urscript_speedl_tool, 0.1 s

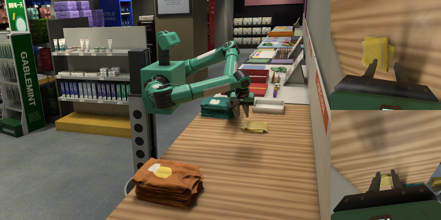R 368 543 1607, 12 93 33, -94 1 33, 30. L 428 652 1886, 37 92 -13, -81 39 44, 50. Base. Camera 727, -1 30 95, 100 5 0

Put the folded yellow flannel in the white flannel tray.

speedl(in_tool([0.000, 0.000, 0.000, 0.00, 0.00, 0.00]), a=5) # right
rq_move(185) # right
speedl(in_tool([0.010, 0.031, 0.044, 0.13, -0.02, -0.38]), a=5) # left
rq_move(140) # left
set_base([0.000, 0.000, 0.00])
